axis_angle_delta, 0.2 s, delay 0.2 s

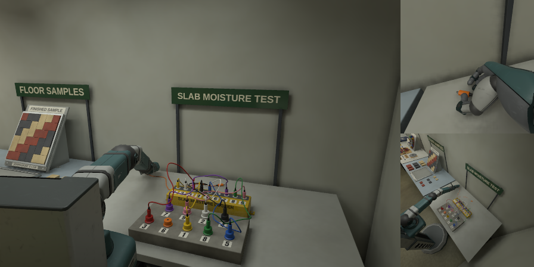R 919 109 18, 52 59 -62, 75 -66 0, 15, tips 17 26 106, 17 69 108, 6 43 75. Base. Camera -420 -315 597, 96 9 -25, 9 -100 0

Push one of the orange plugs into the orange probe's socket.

position: 0.7 0.9 -1.6; rotation: 0.06 -0.69 0.72 0.8; thumb: 0.0 0.0 0.0; index: 0.0 0.0 0.0; middle: 0.0 0.0 0.0
base: 0.0 0.0 0.0
